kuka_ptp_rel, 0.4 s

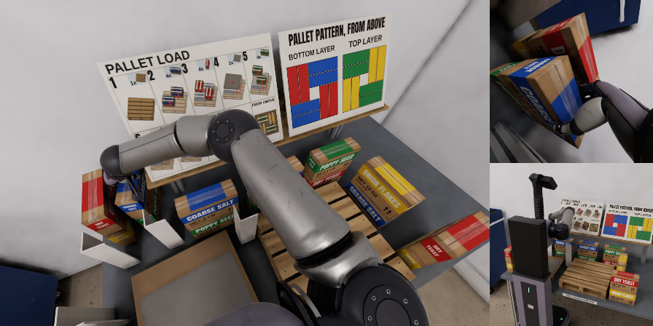R joints 105 -6 56 69 -90 -35 -2, 567 172 205, 41 -28 -87, 26 95 -18, 54, tips 13 7 105, 18 73 105, 3 74 105, -10 73 102. Torso joints 726. Base. Head -23 53. Camera 120 -29 730, 56 -24 -80, -39 -92 0

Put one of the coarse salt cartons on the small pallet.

PTP_REL {A1 3.99, A2 2.08, A3 4.03, A4 1.86, A5 3.26, A6 -4.23, A7 -3.05}
GRIP(36.9)
SET_thumb({thumb_x 1.0, thumb_y 10.4, thumb_z -4.9})
SET_index({index_x -0.4, index_y -8.5, index_z -2.2})
SET_middle({middle_x 0.0, middle_y -6.1, middle_z -0.8})
SET_ring({ring_x 0.0, ring_y -1.1, ring_z 0.0})
